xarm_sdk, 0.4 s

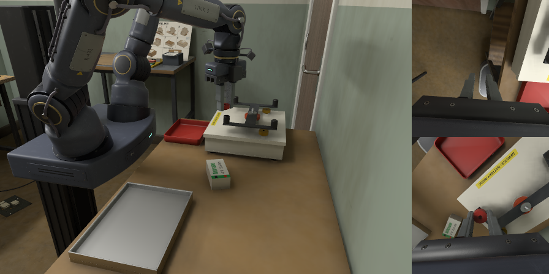R 456 -35 994, 1 0 -100, 60 80 1, 25. L 411 258 941, 0 0 -100, 0 -100 0, 22. Base. Camera 572 -795 1254, -20 88 -43, 97 22 1
right.set_servo_cartesian([455.8, -34.7, 993.8, 179.6, 0.2, 143.1])
right.set_gripper_position(193)
left.set_servo_cartesian([411.3, 258.4, 941.0, -179.9, 0.0, -0.2])
left.set_gripper_position(166)
base.move(0.0, 0.0, 0.0)

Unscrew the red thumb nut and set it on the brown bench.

right.set_servo_cartesian([400.0, -99.1, 948.8, 179.8, 0.0, 114.5])
right.set_gripper_position(0)
base.move(0.0, -0.1, 0.0)
